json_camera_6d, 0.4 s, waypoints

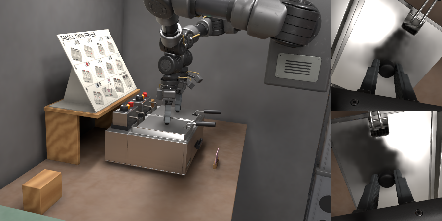R 52 -16 1492, -6 96 29, -20 27 -94, 26. L 6 30 1331, -6 96 29, 2 29 -96, 26. Base. Camera 1378, 6 -96 -29
{"right": {"position": [0.052, -0.016, 1.492], "rotation": [0.977, 0.116, -0.177, -0.203, 0.271, -0.941], "gripper": 0.026}, "left": {"position": [0.006, 0.030, 1.331], "rotation": [0.998, 0.047, 0.039, 0.024, 0.291, -0.957], "gripper": 0.026}, "base": [0.000, 0.000, 0.000]}

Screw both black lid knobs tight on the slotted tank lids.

{"right": {"position": [0.052, -0.016, 1.492], "rotation": [0.977, 0.116, -0.177, -0.203, 0.271, -0.941], "gripper": 0.041}, "left": {"position": [0.006, 0.030, 1.331], "rotation": [0.998, 0.047, 0.039, 0.024, 0.290, -0.957], "gripper": 0.041}, "base": [0.000, 0.000, 0.000]}
